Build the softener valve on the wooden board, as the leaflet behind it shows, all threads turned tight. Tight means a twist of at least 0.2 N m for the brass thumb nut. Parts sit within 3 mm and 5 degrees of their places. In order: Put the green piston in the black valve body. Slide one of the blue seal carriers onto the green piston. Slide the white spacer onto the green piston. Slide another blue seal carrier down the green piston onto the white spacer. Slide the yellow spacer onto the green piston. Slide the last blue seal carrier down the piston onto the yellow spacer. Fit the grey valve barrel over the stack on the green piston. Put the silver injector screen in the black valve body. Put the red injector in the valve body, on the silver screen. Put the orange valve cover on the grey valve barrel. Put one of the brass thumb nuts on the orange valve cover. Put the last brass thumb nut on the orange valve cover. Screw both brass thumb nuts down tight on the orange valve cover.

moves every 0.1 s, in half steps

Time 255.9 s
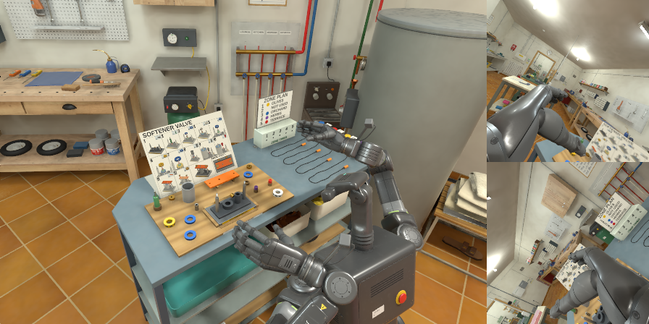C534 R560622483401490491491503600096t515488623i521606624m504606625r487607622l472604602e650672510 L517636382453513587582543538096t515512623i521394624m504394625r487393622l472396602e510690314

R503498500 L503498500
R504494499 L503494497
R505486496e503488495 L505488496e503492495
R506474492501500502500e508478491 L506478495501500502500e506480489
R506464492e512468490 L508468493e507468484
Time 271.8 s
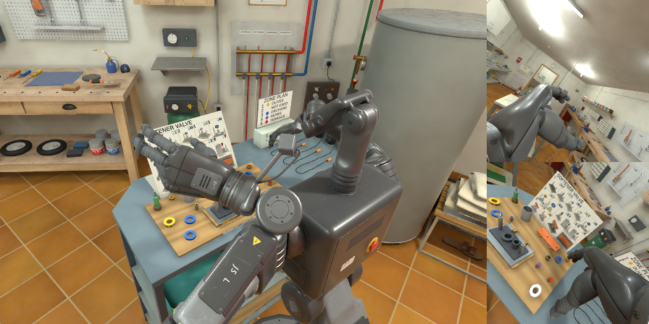C534 R548661513500600500418500557096t515488623i523606624m506606625r490540566l479539559e632657503 L471564365446505584576545547080t515502624i524409626m506405625r490460567l479461560e474622293

L424518563483514489500t500488500i500511500m500512500e421512558
L440514552486510492500t500488500i500511500m500512500e441512548
R502500501 L452512544486510495500t500487500i500511500m500512500e456516537
L448512548485512493500t500489500i500505500m500510500e492520504
L431516561482514491500t500497500i500504500m500505500e520514480
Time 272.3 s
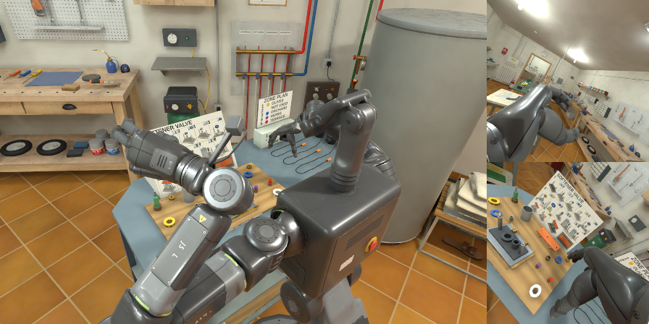C534 R547661513500600500418500557096t515488623i523606624m506606625r490540566l479539559e632657503 L456568379457520588584545531046t515483624i524423626m506422625r490460567l479461560e460626304

L414522570479516489500t500498500m500503500e516510482
L410524575479518489500t500498500i500504500m500502500r500500499l500500499
L408524578479518489500t501487498i499507499m500507498r500500497l500500498
L409524579477518487500t500498500i500501500m500502500r500499500l500499500
L415526578477518487500t500502500i500497500m501499500r500500501l500500501
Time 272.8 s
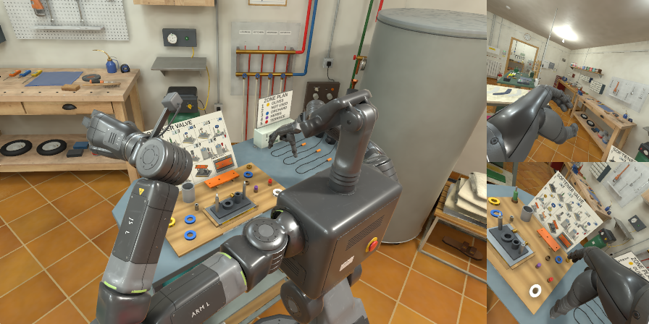C534 R547661513500600500418500557096t515488623i523606624m506606625r490540566l479539559e632657503 L434575397474541587591540509035t516477624i523428625m506427625r490460565l479461559e458626306

L422530576477518490500
L430538575478518493500
L438544574478516493500
L450552572478516496500
L461560571476516499500
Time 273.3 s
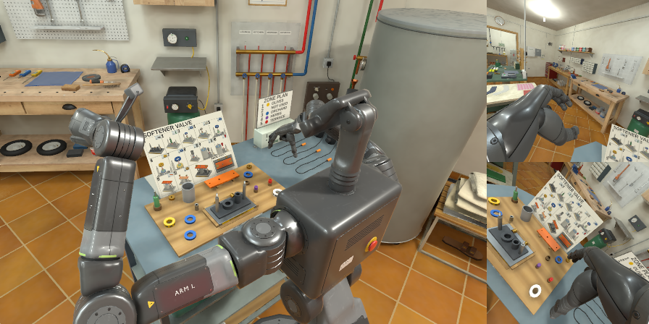C534 R547661513500600500418500557096t515488623i523606624m506606625r490540566l479539559e632657503 L419588416490560580593533486041t515481624i524425625m507425625r490460566l479461560e448625319

L471566568476516502500
L481572568478514503500
L489580567478514503500
L499586564476516505500e485510526
L503590565475516506500e487510527
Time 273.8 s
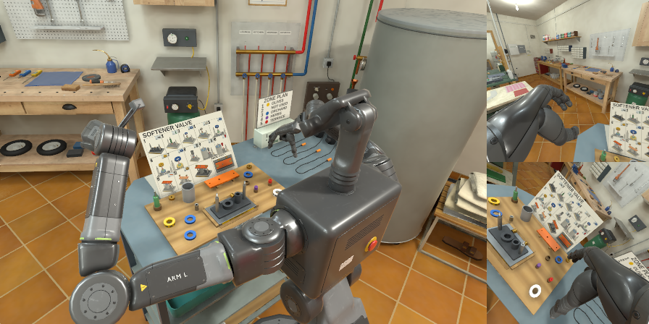C534 R547661513500600500418500557096t515488623i523606624m506606625r490540566l479539559e632657503 L415609432499575566589531466041t515481624i524425625m507425625r490460566l479461560e443628328

L506592565475516506500
L506594565475516506500
L504594564477516507500
L503592565477516507500
L506592565475516506500
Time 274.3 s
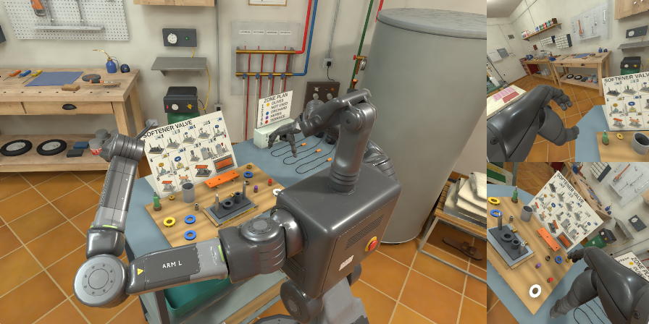C534 R547661513500600500418500557096t515488623i523606624m506606625r490540566l479539559e632657503 L416634448502588548581527448042t515481624i524425625m507425625r490460566l479461560e439633340

L506592565475516506500
L506594565475516506500
L506592565475516506500
L506594565475516506500e495520569
L504592564478516506500
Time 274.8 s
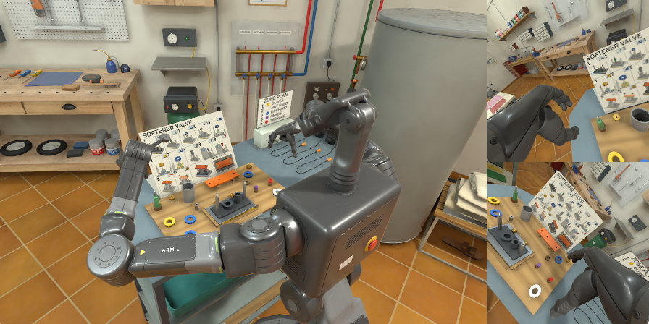C534 R547661513500600500418500557096t515488623i523606624m506606625r490540566l479539559e632657503 L417659465503596527571516432042t515481624i524425625m507425625r490460566l479461560e437640357

L504592564477516507500
L507594563475516506500
L506594565475516506500
L507594560478514506500
L506594555479512504500
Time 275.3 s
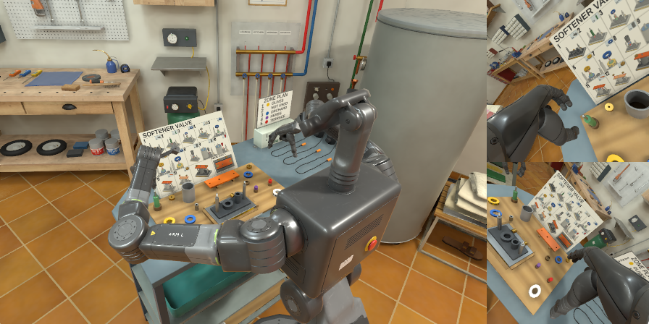C534 R547661514500600500418500557096t515488623i523606624m506606625r490540566l479539559e632657503 L418684480501600505560504420042t515481624i524425625m507425625r490460566l479461560e439646378

L505584539485510503500
L503570520e513518530
L501546506499502502500
L498518499
hold
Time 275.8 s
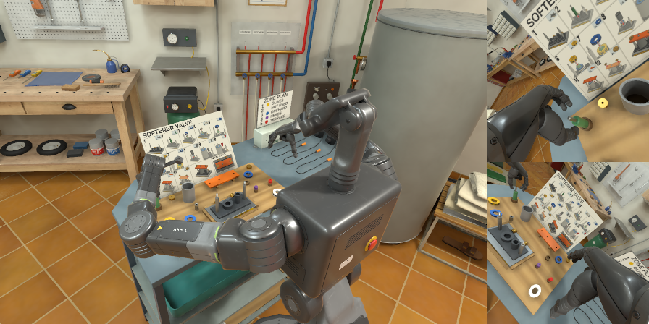C534 R547661513500600500418500557096t515488623i523606624m506606625r490540566l479539559e632657503 L418697484500600500557500418042t515481624i524425625m507425625r490460566l479461560e442650386

hold
L501498498
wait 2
L502496497
L501494496
hold
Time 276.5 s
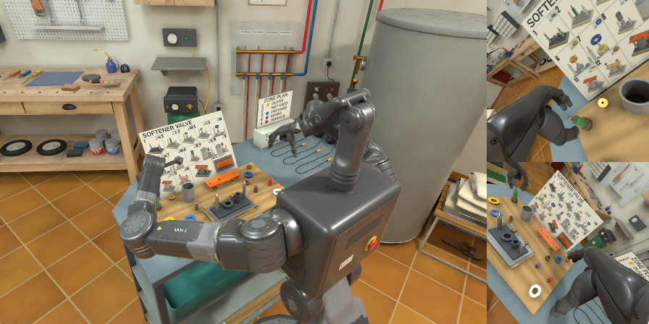C534 R547661513500600500418500557096t515488623i523606624m506606625r490540566l479539559e632657503 L418697484500600500557500418042t515481624i524425625m507425625r490460566l479461560e442650385

hold
hold
L502506497t500497500i500503500m500502500
L501516496t500495500i500505500m500504500
L501524496i500505500m500504500
L499524494t500496500i500505500m500504500
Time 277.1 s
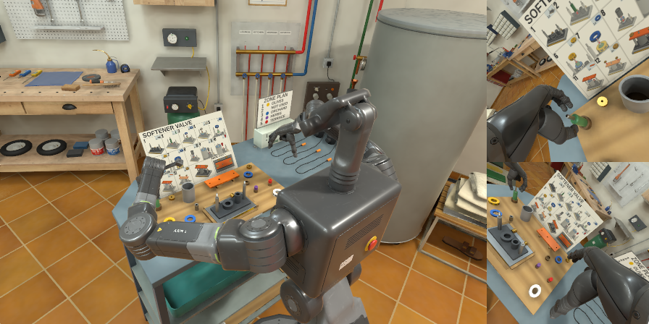C534 R547661514500600500418500557096t515488623i523606624m506606625r490540566l479539559e632657503 L418700484500600500557500418034t515477624i524429625m507428625r490460566l479461560e442651385

L501520496t500497500i500505500m500504500
L501518496t500497500i500505500m500504500
L502514497t499497500i500505500m500504500
L502508497t499497500i500505500m500504500
L500502497500500503500t500496500i500505500m500504500
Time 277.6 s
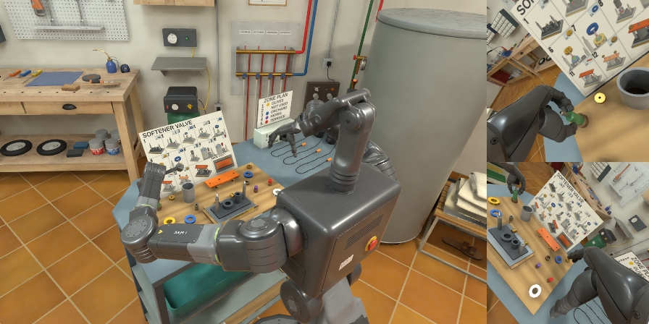C534 R547661513500600500418500557096t515488623i523606624m506606625r490540566l479539559e632657503 L418704483500600500557500418022t515473624i524437626m507435625r490460566l479461560e443654384

Lt500496500i500506500m500504500
Lt500499500i500504500m500504500
L501498498t500501500i500500499m500504500
Lm500504500
Lm500505500
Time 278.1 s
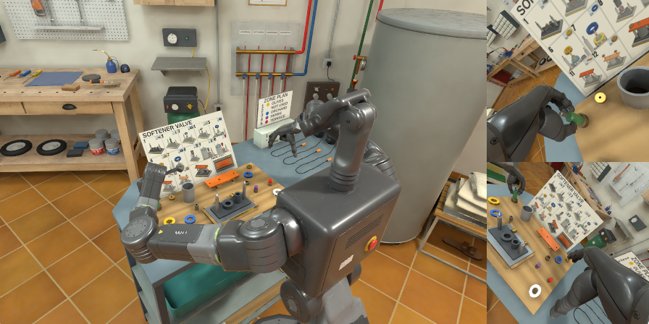C534 R547661514500600500418500557096t515488623i523606624m506606625r490540566l479539559e632657503 L418704483499600500557500418018t515473624i524439625m507441625r490460566l479461560e443654384

Lm500505500
L501494498t501493499i499502500m499501499l500500499
L501478498t501485496i499505498m499503497r500500497l501500497
L504456498t501484496i499506498m499504497
L511432499t501484496i499508498m500507497r500500497l501499497
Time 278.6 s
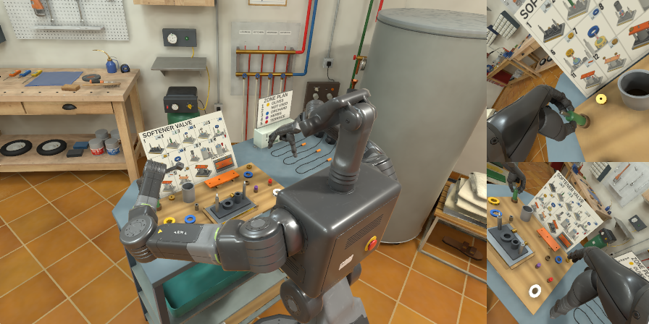C534 R547661514500600500418500557096t515488623i523606624m506606625r490540566l479539559e632657503 L418701483499600500557500418014t515470624i524439625m506442625r490460564l479461558e442652384

L522424497500502500500t501483494i498510497m500509496r500500497l501500497
L544430498500506500500t502480493i498512496m500510495r500500497l500500498
L566446500498510499500t502477491i498513495m499511494r500500497l500500498
L588464500498514499500t502475491i498514495m499512494r500500497l500500498e497488498
L604478499500516500500t502474490m499513494l500499498e499494502
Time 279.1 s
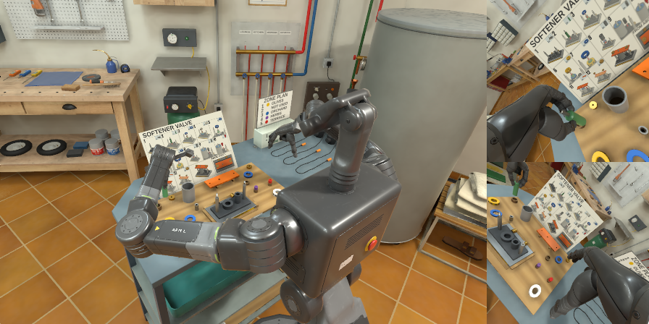C534 R547661513500600500418500557096t515488623i523606624m506606625r490540566l479539559e632657503 L431686483499600500552500414013t515469624i524440625m506442625r491460560l479461554e441647384

L615486497500518500500r500499498l500499498e502502507
L617488499500518500500i497514494e505504514
L617488499498518499500e507502520
L614488499498518499500m499513493r499499499l500499499e509502527
L617486499501518498500e511504531
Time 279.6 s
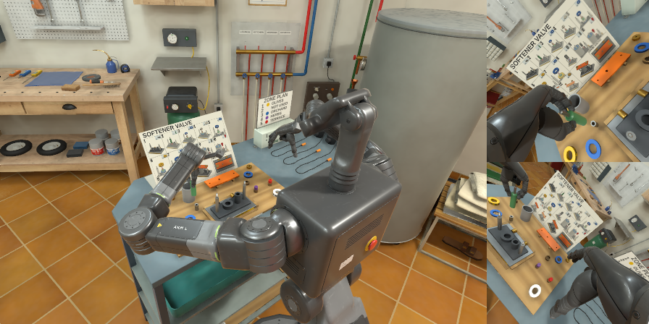C534 R547661514500600500418500557096t515488623i523606624m506606625r490540566l479539559e632657503 L460683483499600500538500407013t515469624i525440625m507443625r490459558l479459552e442648387

L615488497501518498500e513504535
L614488499500518500500r500499499l500499499
L608492500498516499500
L590512498498514499500
L562532497500510500500t503473490r500498499
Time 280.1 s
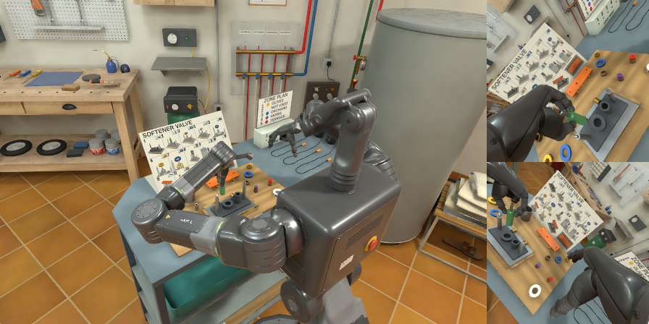C534 R547661514500600500418500557096t515488623i523606624m506606625r490540566l479539559e632657503 L488682483499600500524500403013t515469624i525440625m507443625r490458556l478458551e447650397

L532544497
L512540497501502498500t503477491i497512495m498511494
L501524496t503482494i497510497m499509496
L498508496
hold
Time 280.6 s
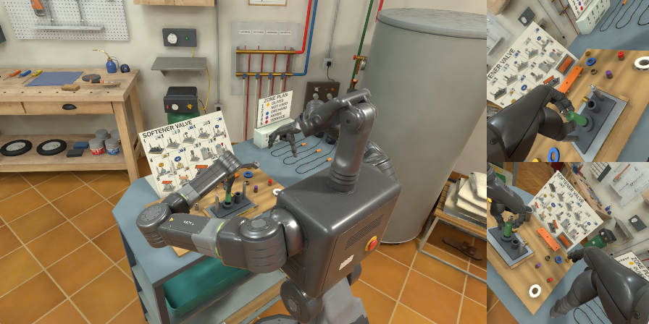C534 R547661514500600500418500557096t515488623i523606624m506606625r490540566l479539559e632657503 L492690483500600500522500402013t516469624i524439625m507443625r490457556l478458550e448654398

Lt501482494i498511496
hold
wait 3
L498496496
hold
hold
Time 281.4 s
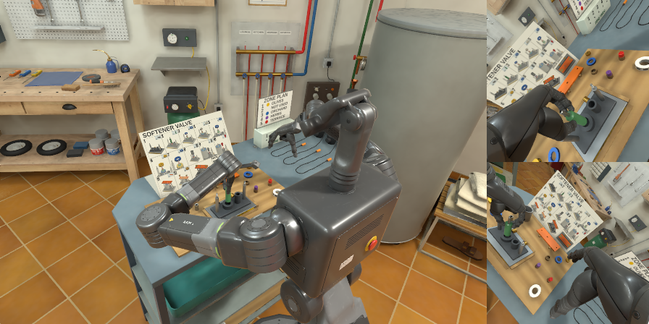C534 R547661514500600500418500557096t515488623i523606624m506606625r490540566l479539559e632657503 L492690483500600500522500402013t516469624i524439625m507443625r490457556l478458550e448654398

hold
L500500497503500502500
L501504496505500504500
L499512494505500504500
L499520494
L500526497
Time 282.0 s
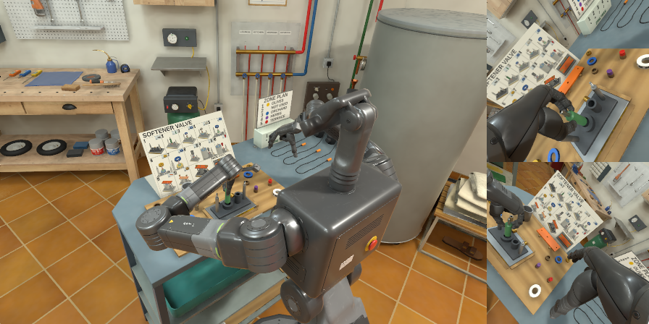C534 R547661514500600500418500557096t515488623i523606624m506606625r490540566l479539559e632657503 L492693483498600503522503402013t516469624i524439625m507443625r490457556l478458550e448656396

L500526497t500482494
L500524497e501506496
L498528496t500479493i498512496m499509495
L498528496t501476491i498513495m499511494
L498528496t502473490i498514495m499512494
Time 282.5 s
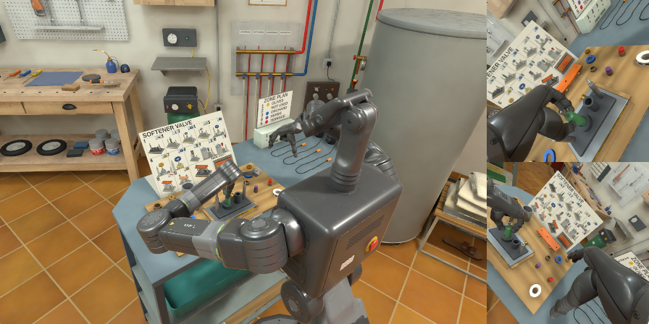C534 R547661513500600500418500557096t515488623i523606624m506606625r490540566l479539559e632657503 L492697483497600504521504402013t514469624i524440625m507443624r490457556l478458550e449658396

L498524496
Lt503474490
hold
hold
R498520499t500503501i500494501m500497500 L500506497t502480493i497510496m499510495
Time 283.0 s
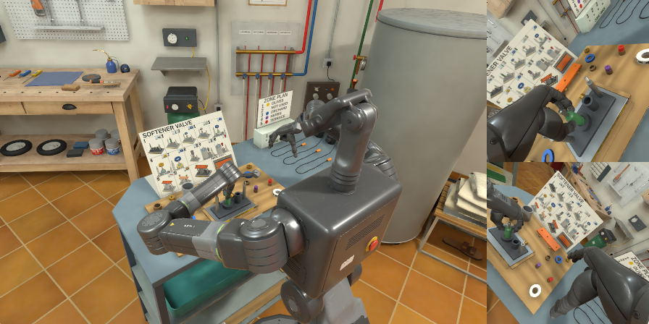C534 R547661513500600500418500557096t515488623i523606624m506606625r490540566l479539559e632657503 L492698483497600504521504402012t514469624i524440625m507442625r490457556l478458550e449658395

R498546499t500508501i500489501m500492500 L500500497t501493499i499504499m499503499
R498580499t500512501i501486501m500488500 L500500497t500501500i501500500m500499500
R500600497t500511500i501488500m500488500 Lt500501500i501499500
R501612496501502498500t500511500i500491500m500488500 Lt500501500i500498500m501498500
R501614496t500505500i500496500m500495500 Lt500502500i499498500m500498500
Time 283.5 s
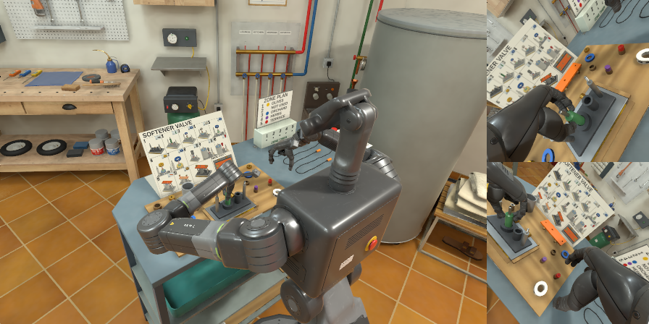C534 R547682514500600500418500557071t515503624i524587626m506591625r490540566l479539559e639664496 L492698483498600503522503402017t514471624i525438625m507441625r490457556l478458550e449658396

R500612497t500506500i500498500m500495500 Lt500505500i500494500m500492500r500501501l500501501
R500610497t500506500i500498500m500498500 L500494497t501511500i499488500m500484500r500501502
R500590497t501518499i499492500m500492499r500500498l500500498 L500476497t501515500i499484500m500482500r500502506l501502505
R501564496t500504500i500498500m500498500r500500499l500499500 L500452497t501516500i499483500m499483500r500501504l501501504
R500532497t500496500i500502500r500500501l500500501 L500422497t500510500i500489500r500502506l501501506
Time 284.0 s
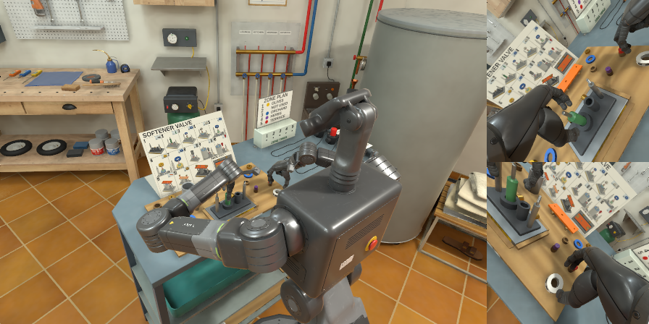C534 R547707513500600500418501558049t516517624i523581626m506583625r490540565l479539558e644672489 L492694483498600503522503402051t515487624i524421625m507420625r490459560l479460555e448656396

R500510497r500500501 L497404498r500501505l500501504
L492410494500498500500t500501500l500501504e488452509
L480434490500496500500e487460497
L463470482500492500500r500500501
L447506477498490499500
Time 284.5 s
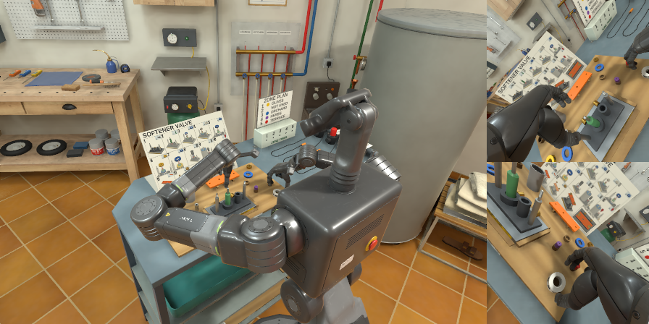C534 R548709513500600500418500558060t515509624i524585626m506585625r490540566l479539560e644672488 L488676482497600503524503403061t515492624i524415625m506416625r490460565l478461560e445647397

L430542469498486499500
L421564465498484499500
L418576462498484499500
L418578462498484499500
L417580464498482499500e491520433
